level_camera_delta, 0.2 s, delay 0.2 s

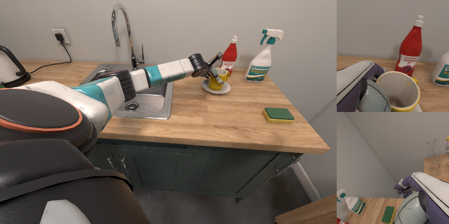R 362 105 184, -8 42 90, 98 18 1, 93, tips 15 -10 122, 21 103 119, 4 105 123, -13 105 119, -28 101 98. L 259 369 653, 74 67 5, 7 0 -100, 79, tips 17 1 123, 21 -97 121, 4 -89 124, -13 -87 120, -28 -87 105. Camera 436, 0 69 72, 100 0 0

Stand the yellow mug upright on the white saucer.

R500500500 L500500500500500500514t499508499i500491497m500487499r500487500l500490496
